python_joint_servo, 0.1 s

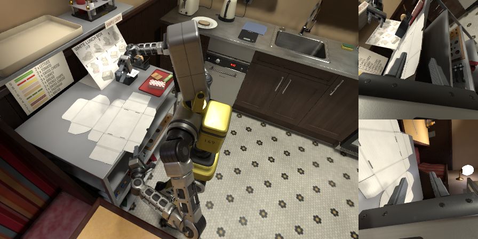R joints 99 50 -113 66 -4 79 -8, 516 -198 196, -8 95 -32, -1 32 95, 50. L joints -39 32 3 129 107 -48 26, 265 115 16, 40 -90 -17, -41 -1 -91, 50. Torso joints 401. Base. Camera -33 612 938, 14 -64 -75, -95 -30 9
right.servo_j([1.730, 0.876, -1.976, 1.147, -0.077, 1.373, -0.148])
right.gripper.move(0.050)
left.servo_j([-0.689, 0.565, 0.044, 2.251, 1.865, -0.835, 0.446])
left.gripper.move(0.050)
torso.move(0.401)
base.move(0.000, 0.000, 0.000)

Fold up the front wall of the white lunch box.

right.servo_j([1.730, 0.933, -1.991, 1.274, 0.031, 1.245, 0.137])
